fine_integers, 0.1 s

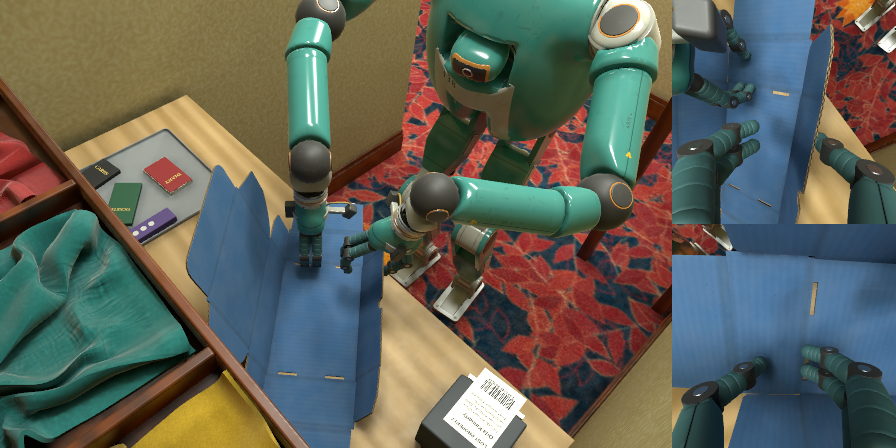R 617 -16 779, 1 1 -100, 72 69 2, 36, tips 0 -27 144, 12 27 146, -12 26 146. L 607 115 838, 15 -34 -93, -65 67 -35, 56, tips 0 38 146, 12 -35 146, -12 -34 146. Base. Camera 1088 451 1669, -48 -41 -77, -67 74 2
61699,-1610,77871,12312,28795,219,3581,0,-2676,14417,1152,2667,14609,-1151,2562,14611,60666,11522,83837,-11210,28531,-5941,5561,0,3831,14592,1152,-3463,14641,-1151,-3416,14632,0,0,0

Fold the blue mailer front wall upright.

61446,-1740,76766,12194,28869,190,3701,0,-2816,14529,1152,2539,14656,-1151,2575,14605,64279,10360,83985,-11545,29197,-4649,4002,0,3130,14492,1152,-3500,14701,-1151,-3446,14637,-4,-2,-3
